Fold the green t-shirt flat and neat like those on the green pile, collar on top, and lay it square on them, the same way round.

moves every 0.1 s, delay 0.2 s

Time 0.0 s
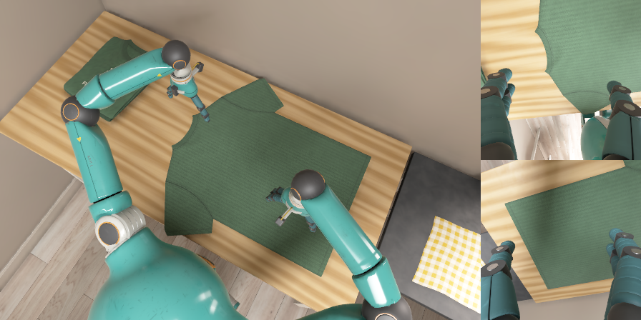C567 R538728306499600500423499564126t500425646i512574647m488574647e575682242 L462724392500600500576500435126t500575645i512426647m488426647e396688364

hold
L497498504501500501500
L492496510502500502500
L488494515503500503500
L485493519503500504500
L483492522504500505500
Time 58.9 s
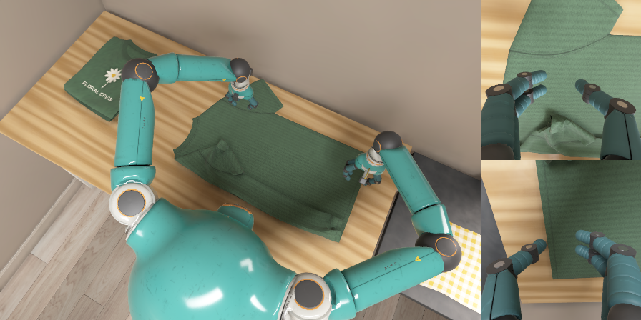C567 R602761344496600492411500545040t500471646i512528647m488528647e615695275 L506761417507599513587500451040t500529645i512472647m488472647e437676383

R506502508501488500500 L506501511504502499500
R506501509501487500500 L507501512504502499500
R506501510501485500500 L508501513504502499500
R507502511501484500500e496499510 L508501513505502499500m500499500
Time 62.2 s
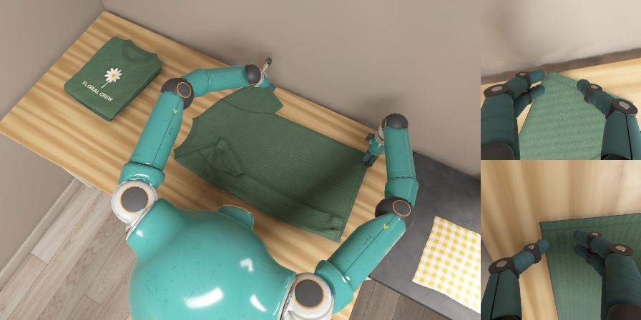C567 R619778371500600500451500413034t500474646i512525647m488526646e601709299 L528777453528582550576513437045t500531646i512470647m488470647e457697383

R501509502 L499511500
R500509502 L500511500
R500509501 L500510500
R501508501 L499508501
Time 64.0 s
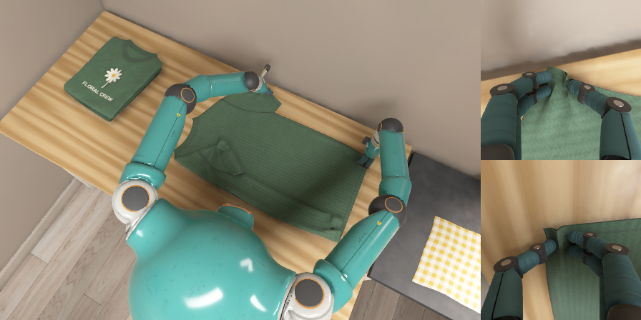C567 R619785371500600500451500413009t500489641i512514644m488515644e599712301 L527785453528582550575515435014t500514641i512484644m488482644e458703383

R500500498t500500502i500499501m500499501 L499500500501502502500i500497502
Rt500498502m500500501 L499501499501503501500t500504502i500497501
R499500499t500498502i500501501m500501501 L499500499501503501500t500504502i500498501m500499501
R499500498t500497502i500502501m500501501 L499500499501503502500m500499501
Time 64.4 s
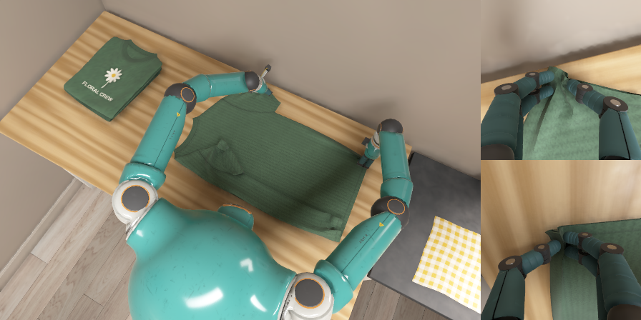C567 R619785371500600500451500413003t500491642i512511644m488512644e600711300 L527785453528582550572517432019t500518644i512482646m488482646e458702383

R499501498i500501501m500501501 L500501499501503502500t500500501i500501501m500501501
R499501498t500500501i500500501m500500501 L500501499501503502500t500497499i500503499m500503499
Rt500501500m500499500 L499501499501503502500t500493498i500506498m500506498
R499501498t500505498i500496499m500496499 L499501499501504503500t500492498i500507498m500507498
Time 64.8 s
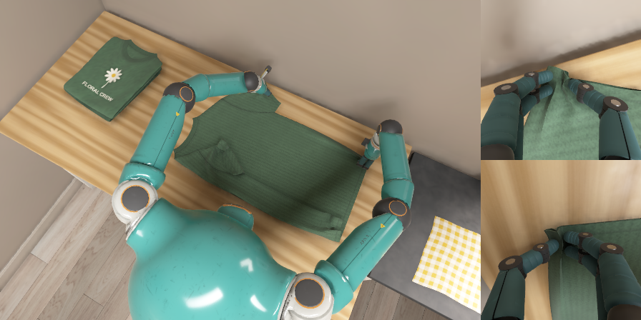C567 R619785370500600500451500413007t500488644i512512645m488512645e601711299 L526785452528582550568520430019t500518645i512482647m488482647e457701383

Rt500507498i500495499m500495499 L499500500501504503500i500505499
R499501498t500508497i500494498m500494498 L500500499501505503500t500494498i500505499m500505499
Rt500508497i500494498m500494498 L500500499502505503500t500494498i500505499m500505499
R500500498t500509496i500492497m500493498 L500500499502505503500i500505499m500505499
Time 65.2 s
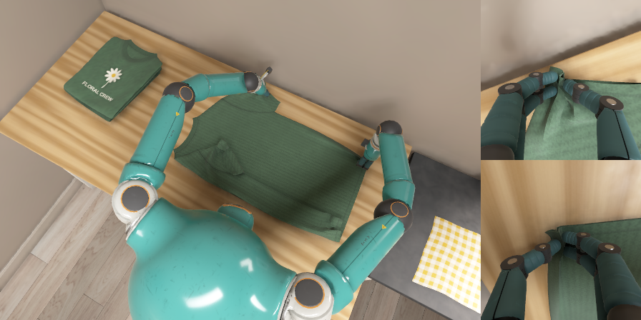C567 R618785369500600500451500413000t500492643i512509645m488509644e601711298 L526785452528582550563524426005t500511643i512489645m488488645e457701383

R499500498t500510495 L499500499502505503500t500495499i500505499m500505499
R499501498t500513494i500490496m500490496 L499500499501504502500t500494498i500505498m500506498
R499501498t500514493i500489496m500489496 Lt500493497i500505498m500506498
Rt500519489i500484493m500485493 Lt500492497i500507498m500507498
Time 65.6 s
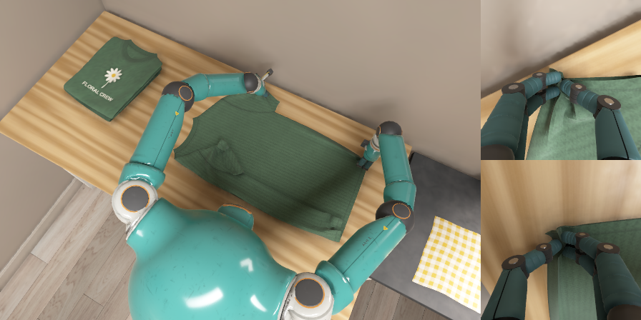C567 R618785368500600500451500413000t500493643i512508644m488508644e602711297 L526785451528582550556529422000t500507642i512492644m488492644e457700383

R500501498t500520489m500485493 L499501500t500491496m500508497
Rm500485493 Lt500490496i500508497
Ri500484492 Lt500489495m500509496
Rt500520488 Li500509496m500510496
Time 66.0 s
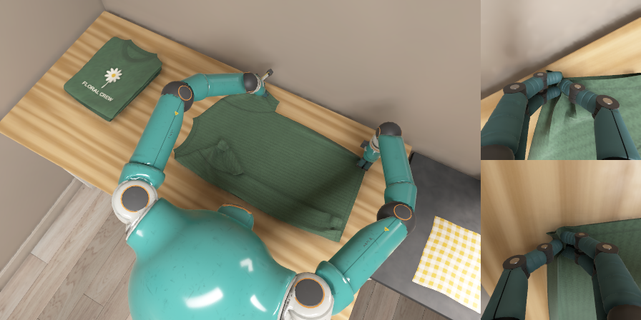C567 R618785368500600500451500413000t500494643i512507645m488507644e603711296 L526785451528582550556528422000t500506642i512493644m488492645e456700383

Ri500483492m500484492 Lt500488494i500510496
Lm500511496
Lt500487493m500511495
Lt500486493i500511495m500512495
hold
Lt500485492i500512494m500513494
hold
R500500500 L499499498t500484491i500513494m500514493
R499498498 L497495495
R498496496501499499500 L495489491t500483490i500514493m500515493
R497495495 L493485488
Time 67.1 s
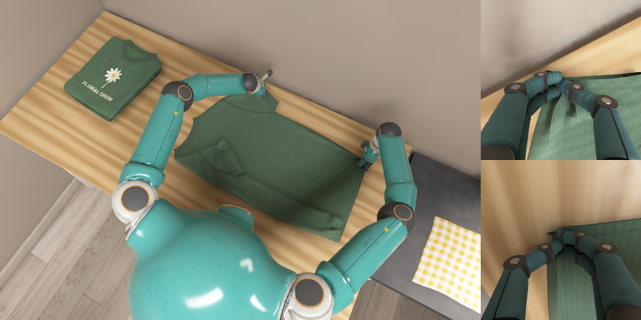C567 R618785368500600500451500413000t500494643i512507645m488507644e603711296 L525785451528582550556528422000t500506643i512494645m488493645e455699384

R497494495501500500500 L491484486t500482490i500515493
R497494495501500500500 L491483485m500516492e487476500
R497493494502500499500 L491483485t500481489
R497494494502500499500 L491483485i500516493
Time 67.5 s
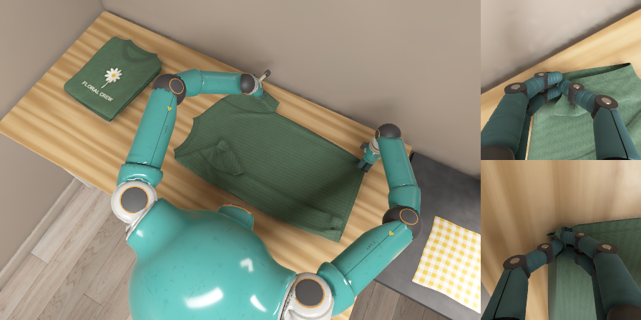C567 R616783366501600502452502412000t500494643i512507645m488507644e606709292 L522778445528582550556529422000t500506643i512494645m488493645e449689384

R497495495 L491485486t500480488i500516492m500517491
R497495497501500500500 L493487488
R499496497 L495491492
R500498498 L497496496
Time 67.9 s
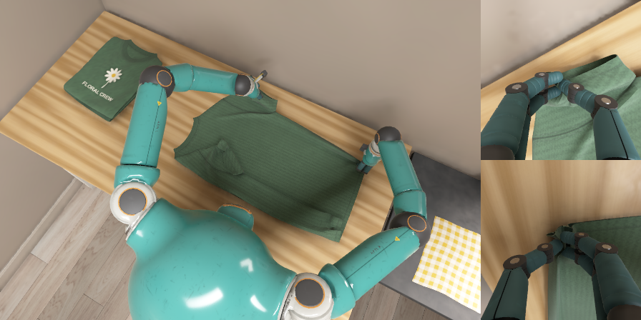C567 R615780363502600504452504413000t500494643i512507645m488507644e609707288 L518771439528582550556529422000t500506643i512495645m488493645e443682384

hold
hold
hold
hold
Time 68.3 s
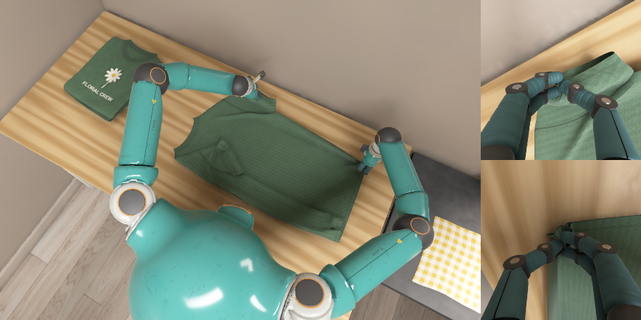C567 R615779363502600504452505413000t500494643i512507645m488507644e609706287 L517770438528582550556529422000t500506643i512495645m488493645e442681384

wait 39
R499497499501500499500 L498492496500499500500
R498494497502500498500 L496484493499498499500
R498492496503500498500 L496479491499497498500
R498493496503500499500 L495481490
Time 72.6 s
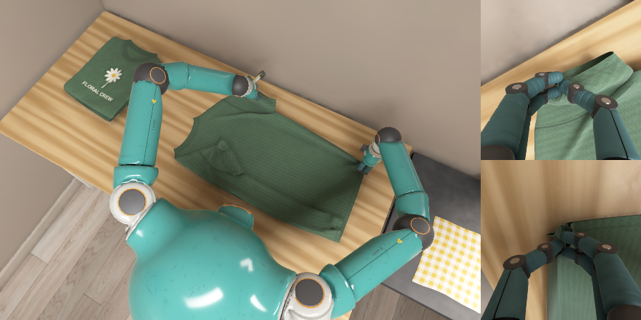C567 R615779363503600505452506413000t500494643i512507645m488507644e610705286 L516767437528582550557529423000t500506643i512495645m488493645e440679383

R498494496503500499500 L496481491499498499500
R498494497502500499500 L495481491499497498500
R498494496502500499500 L495481490499497498500
R497493496503500499500 L494482489499498499500e492485495
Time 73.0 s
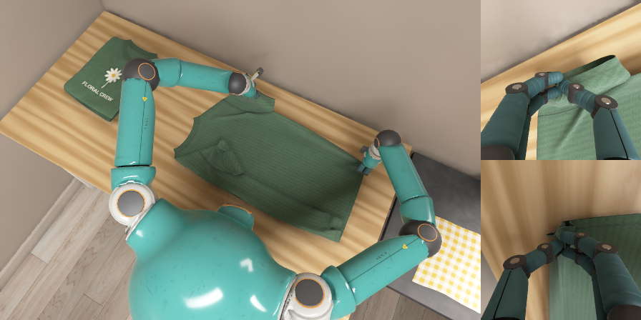C567 R614776361505599509452511413000t500494643i512507645m488507644e612704282 L514759433528582550560526424000t500506643i512495645m488493645e435673382

R498494495503500498500 L493484487
R498495495503500498500 L492484485
R497494494503500499500 L491484484
R496495494503500499500 L491486483
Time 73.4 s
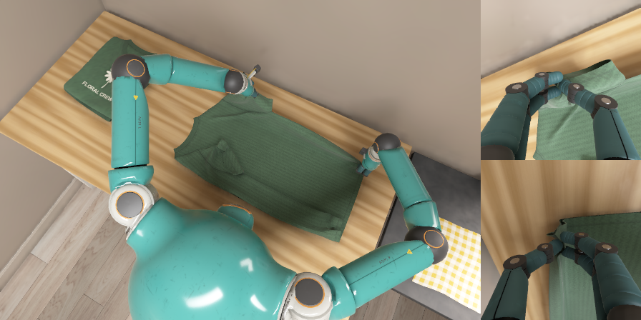C567 R613773359508599513452516414000t500494643i512507645m488507644e615702277 L511751427528582550562525426000t500506643i512495645m488493645e430667380

R497495494503500498500 L490487483
R497496494503500498500 L491486483
R497496494503500499500 L491489483
R497498494503500499500 L492493483
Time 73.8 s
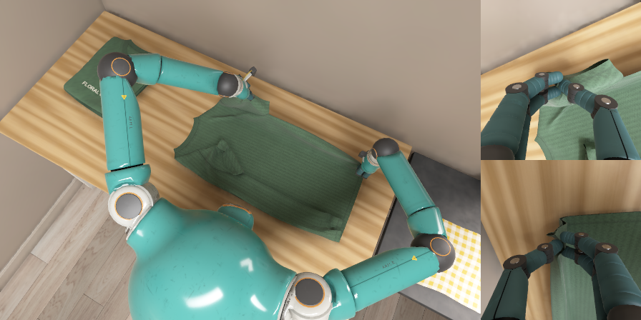C567 R612771357510598518453521414000t500494643i512507645m488507644e616700273 L507745420528582550562525426000t500506643i512495645m488493645e424663377

R498500494503500499500 L492500484499500500500
R497502494502500499500 L492506485498500501500
R497504495502500498500 L492511486e497500499
R498505496503500498500 L492515486498500501500e499501500
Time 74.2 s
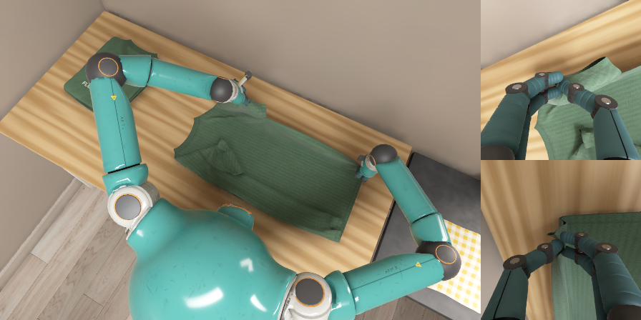C567 R610770354512597522453525415000t500494643i512507645m488507644e618700269 L503743413528582550562524426000t500506643i512495645m488493645e420663376

R498505495503500499500 L493516486
R497506494502500499500 L493517486498500501500
R498506495502500499500 L492516486
R497505495503500499500 L492516486498500501500
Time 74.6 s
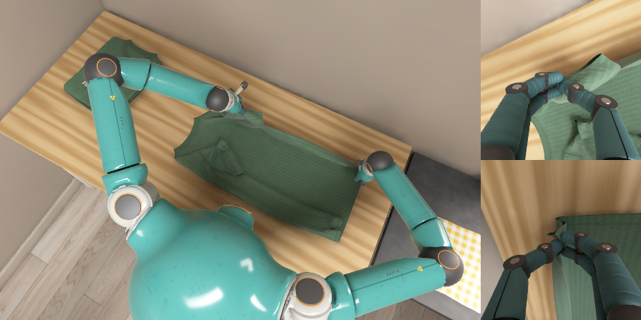C567 R609772352514596526454530417000t500494643i512507645m488507644e618700266 L500749407527584548562523425000t500506643i512495645m488493645e419664376

R498505495503500498500 L493516486
R498506495502500498500 L493517486498500501500
R498506495502500499500e501498495 L493516486
R497505495503500499500 L493516486498500501500
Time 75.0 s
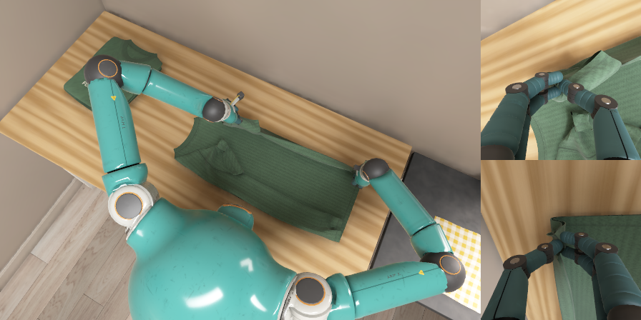C567 R608774350517594530455534418000t500494643i512507645m488507644e619701263 L497756401526585546562522424000t500506643i512495645m488493645e418667378

R497505495503500499500 L493516485
R497506495502500499500 L492517485499500501500
R498505495503500499500 L492516486499500501500e502507503
R498505495503500498500 L493516486498500501500e503506503
